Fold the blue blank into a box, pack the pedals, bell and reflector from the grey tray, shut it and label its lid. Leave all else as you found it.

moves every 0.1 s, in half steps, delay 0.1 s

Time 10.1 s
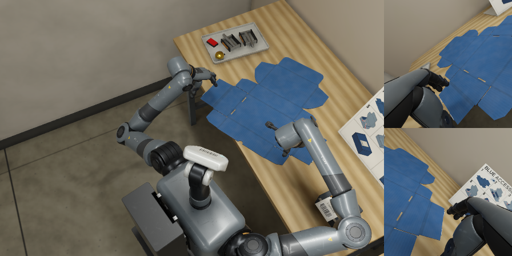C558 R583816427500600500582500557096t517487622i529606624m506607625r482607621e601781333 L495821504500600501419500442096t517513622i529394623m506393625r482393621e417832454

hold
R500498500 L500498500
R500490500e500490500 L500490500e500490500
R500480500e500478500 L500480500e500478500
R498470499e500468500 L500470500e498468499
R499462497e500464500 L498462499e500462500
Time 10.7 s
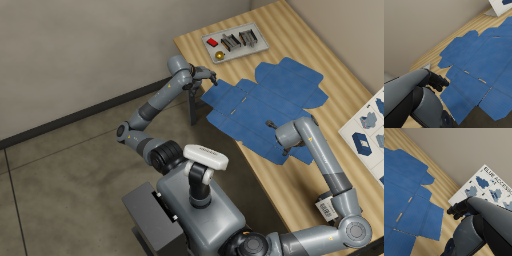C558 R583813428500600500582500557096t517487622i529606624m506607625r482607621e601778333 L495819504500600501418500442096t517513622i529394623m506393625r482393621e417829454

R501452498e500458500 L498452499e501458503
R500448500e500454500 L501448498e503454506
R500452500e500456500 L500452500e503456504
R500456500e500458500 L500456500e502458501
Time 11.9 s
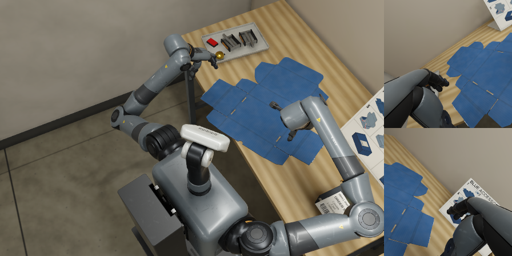C558 R583786427500600500582500557096t517487622i529606624m506607625r482607621e601752334 L495791504500600501418500442096t517513622i529394623m506393625r482393621e417803454

R500458500e500458500 L500458500e500460500
R500460500e500458500 L500460500e500460500
R500458500e500460500 L500460500e500460500
R501462498e501462498 L500462500e499462497
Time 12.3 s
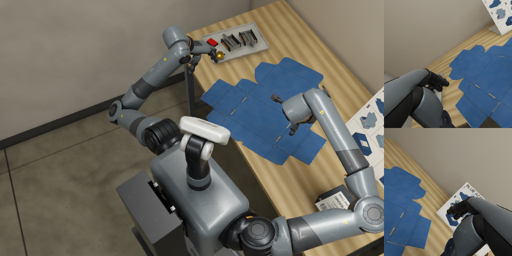C558 R583776428500600500582500557096t517487622i529606624m506607625r482607621e601742334 L495782504500600501418500442096t517513622i529394623m506393625r482393621e417793455

R501458498e500458500 L500456500e500458500
R500456500e500456500 L501456498e500456500
R500456500e500456500 L498456499e500456500
R498458499e500458500 L498458499e498458499
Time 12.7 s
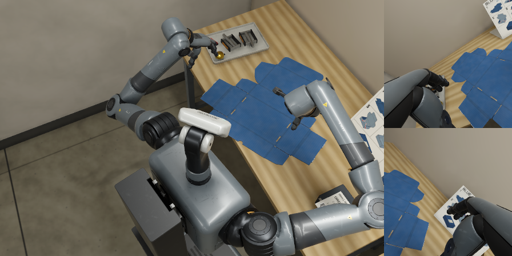C558 R583767427500600500582500557096t517487622i529606624m506607625r482607621e601733334 L495773504500600501418500442096t517513622i529394623m506393625r482393621e417784455

R498460499e500460500 L500460500e500460500
R500466500e500462500 L500466500e499462497
R500474500e501466498 L500474500e498468492
R500486500 L501484498e498480495
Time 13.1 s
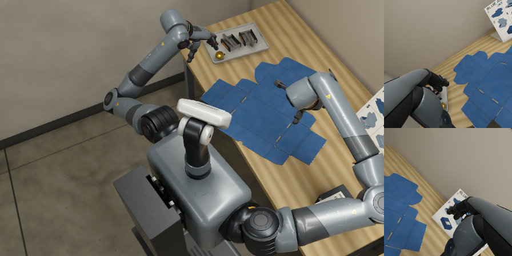C558 R583759427500600500582500557096t517487622i529606624m506607625r482607621e601725334 L495765504500600501418500442096t517513622i529394623m506393625r482393621e417776454

hold
L500500500
hold
hold
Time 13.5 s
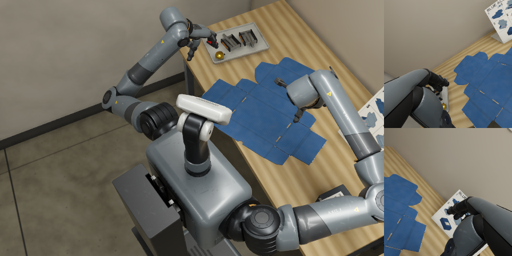C558 R583757427500600500582500557096t517487622i529606623m506607625r482607621e601722333 L495763504500600501419500442096t517513622i529394623m506393625r482393621e417773453

hold
R501498498 B500500501
B499500505
B497500513
B495500523
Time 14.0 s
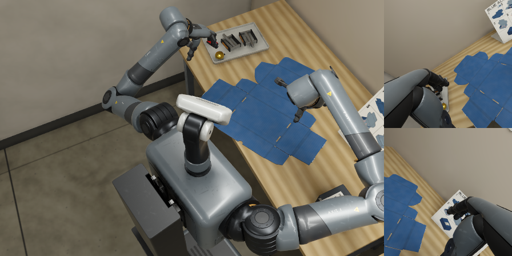C558 R583757428500600500582500558096t517487622i529606623m506607625r482607621e601722334 L494763504499600501419500442096t517513622i529394623m506393625r482393621e417773453

R496498500 B493500531
L494498499 B492500539
R496498500 B490500545
R497498501 L498500499 B489499552
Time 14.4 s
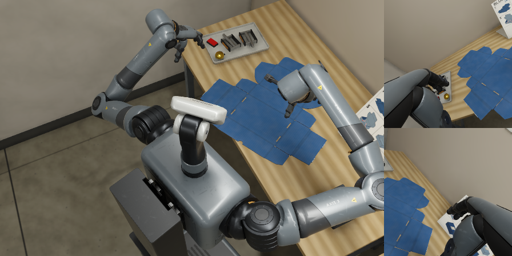C558 R574757434500600500577500564096t517487622i529606623m506607625r482607621e600722342 L479763503499600501424500435096t517513622i529394623m506393625r482393621e406773446

L498500499 B487499558
B486499564
B485499569
B484499574
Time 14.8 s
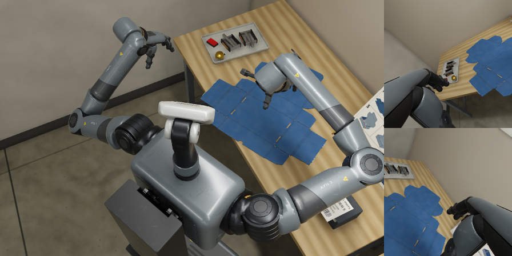C558 R554757446499600500565500576096t517487622i529606623m506607625r482607621e596722359 L450763497499600501436500423096t517513622i529394623m506393625r482393621e387773428

L498498499 B483499578
B482499580
B482498583
R498500499 B481498585
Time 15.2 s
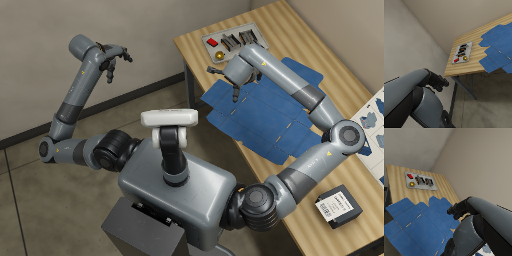C558 R526757455500600500546500589096t517487622i529606623m506607625r482607621e586722380 L412763482499600500455500411096t517513622i529394623m506393625r482393621e367773401

B481498585
B482498583
B482498582
L503500499 B482498581
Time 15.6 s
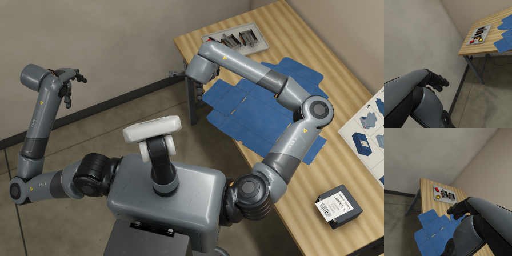C558 R492757458500600500522500598096t517487622i529606623m506607625r482607621e569722401 L376763455499600500479500402096t517513622i529394623m506393625r482393621e353773365

R503498499 B483498577
B484498574
B484499570
B485499565
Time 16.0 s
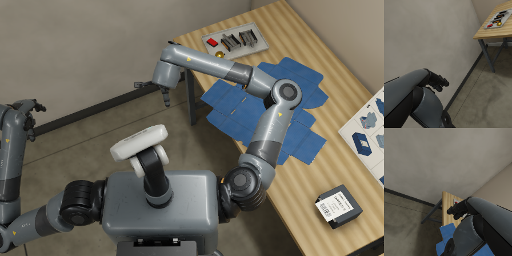C558 R462757453500600500498500600096t517487622i529606623m506607625r482607621e550722415 L349763422499600500502500400096t517513622i529394623m506393625r482393621e348773330

B487499559
R504500500 L504498502 B488499554
B490499547
B491499540
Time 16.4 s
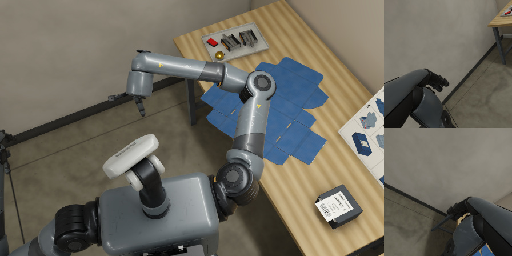C558 R440757443500600500480500598096t517487622i529606623m506607625r482607621e533722423 L334763393499600500520500402096t517513622i529394623m506393625r482393621e350773302

B493499533
L501500503 B495499525
B497499516
R503502504 L502500505 B498499509
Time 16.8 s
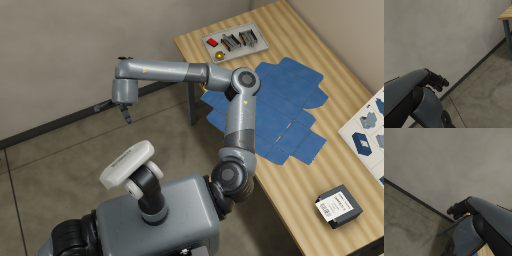C558 R428757437500600500470500595096t517487622i529606623m506607625r482607621e523722426 L328763376499600500530500405096t517513622i529394623m506393625r482393621e353773287

B501499500
R504500502 B505499491
B510499481
B516499472
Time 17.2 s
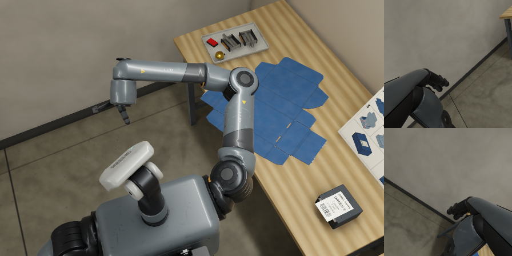C558 R428757437500600500470500595096t517487622i529606623m506607625r482607621e523722426 L328763377499600500531500405096t517513622i529394623m506393625r482393621e353773287

L502500505 B521499464
L502500508 B525498457
R502502505 B529498450
R504500502 B532498443
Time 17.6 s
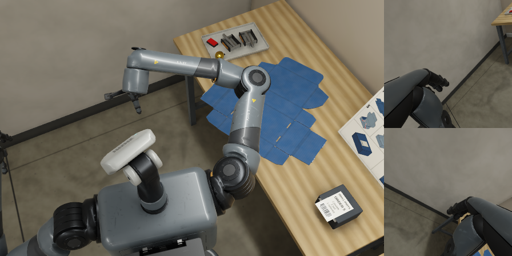C558 R440757449500600500481500598096t517487622i529606623m506607625r482607621e533722428 L334763401499600500519500402096t517513622i529394623m506393625r482393621e348773309

B535498438
B538497430
L504500502 B541497425
B542497422
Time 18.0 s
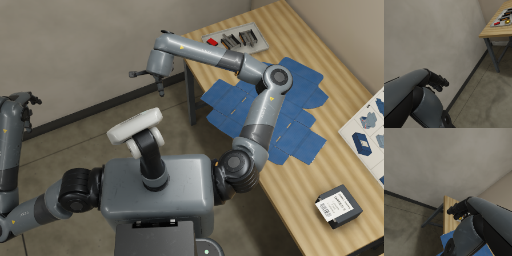C558 R463757467500600500501500600096t517487622i529606623m506607625r482607621e550722428 L349763440499600500500500400096t517513622i529394623m506393625r482393621e345773347

B542497422
R504500497 L503498499 B543496420
B543496420
B542496423
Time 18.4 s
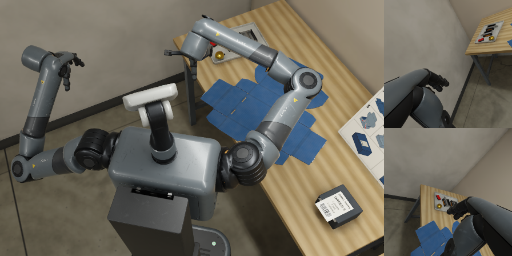C558 R496757482500600500525500597096t517487622i529606623m506607625r482607621e571722423 L379763484499600500476500403096t517513622i529394623m506393625r482393621e353773395

B540497427
B538497431
B535497436
R499498497 B532498442
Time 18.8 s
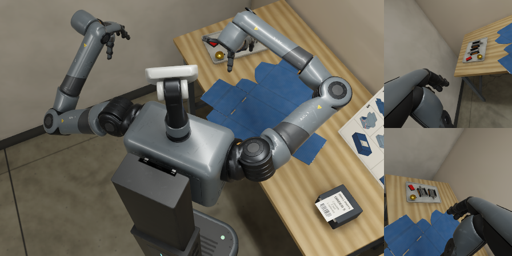C558 R530757489500600500547500588096t517487622i529606623m506607625r482607621e589722413 L417763518499600500454500411096t517513622i529394623m506393625r482393621e370773437

R499498497 B528498451
L497498496 B524498459
R496498498 L495500497 B520499466
B515499476
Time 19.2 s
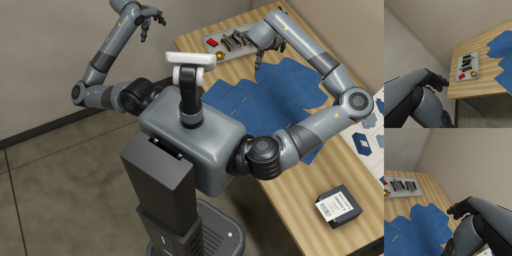C558 R556757488499600500561500579096t517487622i529606623m506607625r482607621e601722404 L449763536499600500440500420096t517513622i529394623m506393625r482393621e389773464

B510499484
R494498499 L493498496 B504499491
hold
hold
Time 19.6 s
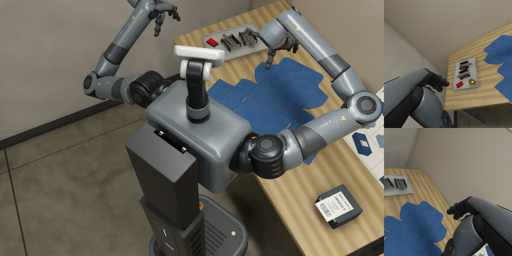C558 R564757488499600500565500576096t517487622i529606623m506607625r482607621e604722401 L459763541499600500435500424096t517513622i529394623m506393625r482393621e396773472

hold
L502500501
hold
hold
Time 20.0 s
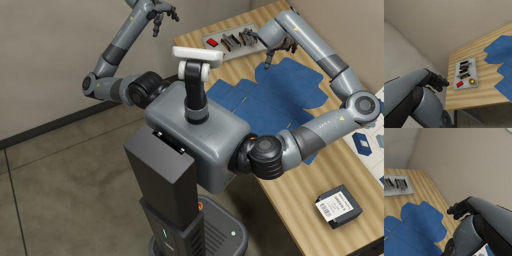C558 R563757488500600500565500576096t517487622i529606623m506607625r482607621e604722402 L458763540499600501435500424096t517513622i529394623m506393625r482393621e396773472

hold
hold
hold
B500500500
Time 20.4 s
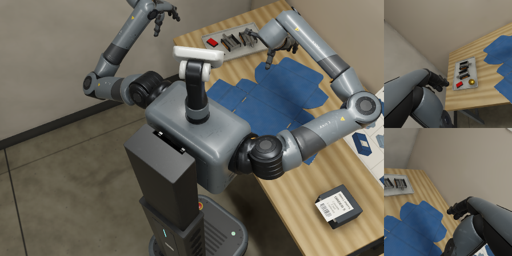C558 R563757488500600500565500576096t517487622i529606623m506607625r482607621e604722401 L459763541499600501435500424096t517513622i529394623m506393625r482393621e396773472

Lm500502500
Lm500519499r501511502
Lm500544486r504542495
Li500501500m500556464r505564468
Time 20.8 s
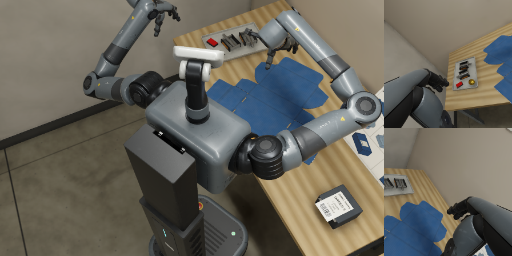C558 R563757488500600500565500576096t517487622i529606623m506607625r482607621e604722401 L459763541499600501435500424096t517513622i529394623m506398625r482395621e396773472

Lm500543457r504553450
Lm500520467r501526455
hold
Lm500502493r500501493
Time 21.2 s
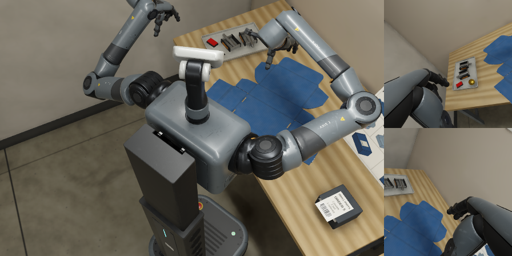C558 R563757488500600500565500576096t517487622i529606623m506607625r482607621e604722401 L459763541499600501435500424071t517513622i529395624m506455583r487460577e396773472

Lm500501496r500500495
Rm500498500
Rm500481499r501490501
Rm500456486r504458495
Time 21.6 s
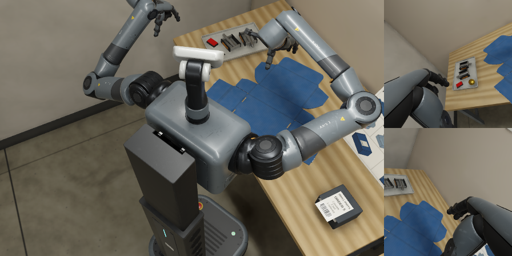C558 R563757488500600500565500576096t517487622i529606623m506607625r482607621e604722401 L459763541499600501435500424071t517513622i529395624m506457576r487460568e396773472

Ri500499500m500444464r505436468
Rm500456457r504447448
Rm500480467r501474453
Rr500496474
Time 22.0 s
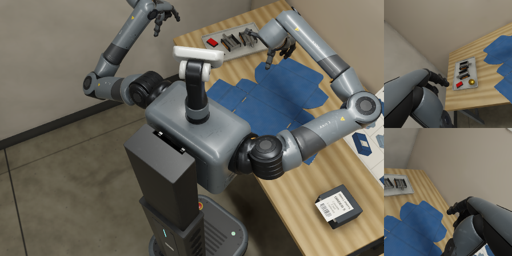C558 R563757488500600500565500576073t517487622i529605624m506549594r487544593e604722401 L459763541499600501435500424071t517513622i529395624m506457575r487460567e396773472

Rm500498493r500500492
Rm500500496r500500497
Rm500500497
R497504501501500503500
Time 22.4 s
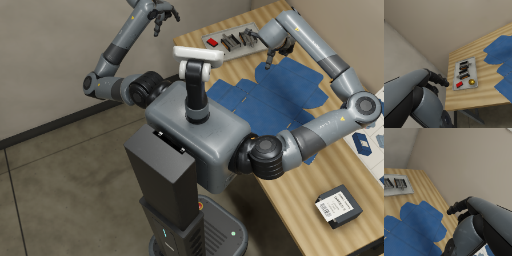C558 R563757488500600500565500576071t517487622i529605624m506543577r487540568e604722401 L459763541499600501435500424071t517513622i529395624m506457575r487460567e396773472

R491512504501502510500
R483522507503504515500
R479530509502506522500
R472536510504508527500
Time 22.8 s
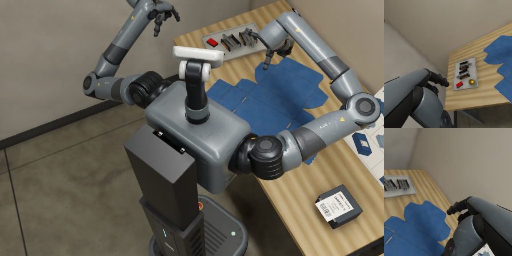C558 R561760489493600501566503575071t517487622i529605624m506544575r487540567e604724401 L459763541499600501435500424071t517513622i529395624m506457575r487460567e396773472

R464540512504512534500
R459546512503516540500
R454550514504518548500e501548498
R448552513503522554500e500558496
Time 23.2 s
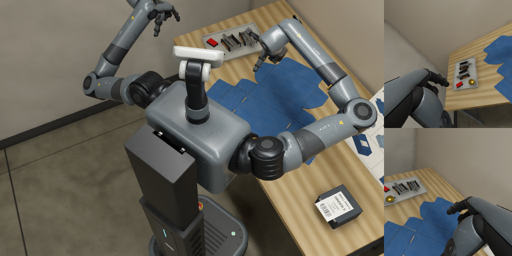C558 R553768491470595505570518569071t517487622i529605624m506544575r487540567e605733402 L459763541499600501435500424071t517513622i529395624m506457575r487460567e396773472

R443550513500526559500e499566493
R439550512497532564500
R438546514495538572500
R440542515492542578500
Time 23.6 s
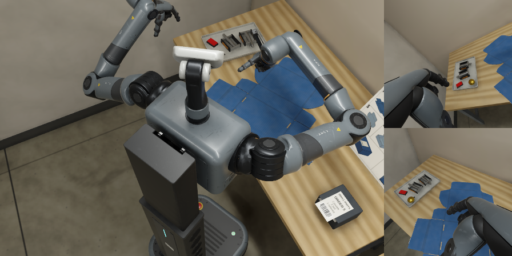C558 R540778495435574516568548556071t517487622i529605624m506544575r487540567e604747402 L459763541499600501435500424071t517513622i529395624m506457575r487460567e396773472

R444536515488546582500e481588476
R449532515482550588500e475592471
R456528517476556594500e469594465
R466524520471562600500e460596460
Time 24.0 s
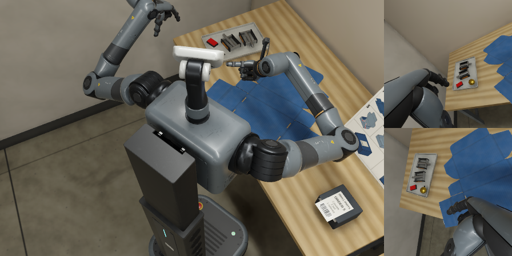C558 R527785500412528539541586530071t517487622i529605624m506544575r487540567e600766397 L459763541499600501435500424071t517513622i529395624m506457575r487460567e396773472

R478520524466564605500e450596455
R491520525462566613500e438596451
R506524526459570623500e427594447
R523530524455574630500e415588443
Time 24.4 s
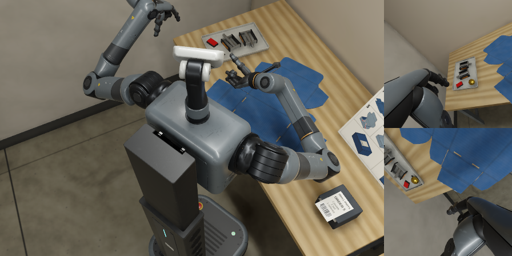C558 R523788506438480576472596503071t517487622i529605624m506544575r487540567e589786388 L459763541499600501435500424071t517513622i529395624m506457575r487460567e396773472

R541542520453576638500e403582441
R560556514452578647500
R581568505457582652500
R602572496465584645500
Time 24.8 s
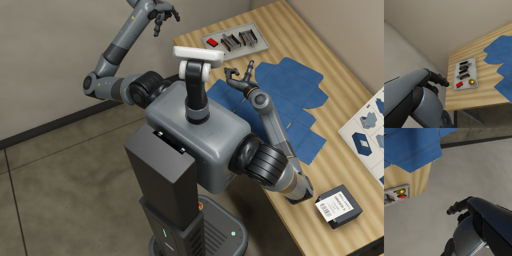C558 R534798511515486598406528518071t517487622i529605624m506544575r487540567e569803377 L459763541499600501435500424071t517513622i529395624m506457575r487460567e396773472

R618568491475580627500e419528472
R618556491478570600500e446516491
R605546495478556574500e479504509
R585538498477542556500e505498521
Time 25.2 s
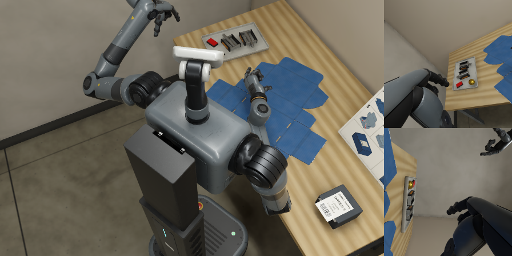C558 R559815509555542572442457569071t517487622i529605624m506544575r487540567e554809371 L459763541499600501435500424071t517513622i529395624m506457575r487460567e396773472

R567534502476532544500e515494526
R546532502473522538500e520492531
R530530500471514537500e522490530
R513530498469506536500e522490530
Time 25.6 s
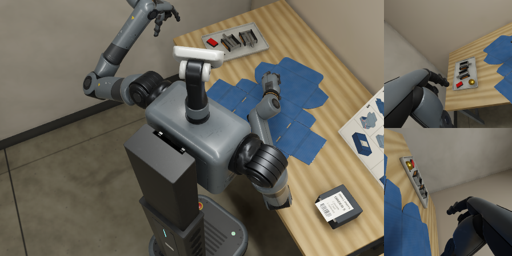C558 R574824507549573548479456587071t517487622i529605624m506544575r487540567e556808376 L459763541499600501435500424071t517513622i529395624m506457575r487460567e396773472

R497532496469500533500e521488529
R481528492467496532500e522488528
R473524488468490530500e520488527
R469518486469484529500e519488524
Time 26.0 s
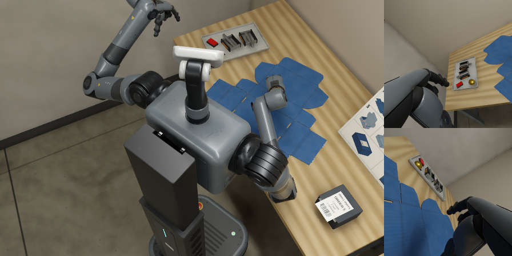C558 R573832505529592528489474596071t517487622i529605624m506544575r487540567e561806381 L459763541499600501435500424071t517513622i529395624m506457575r487460567e396773472

R468516483471482525500e520488522
R470510479473478520500e519488519
R480506478477474517500e518488517
R493504476481472515500e517488514
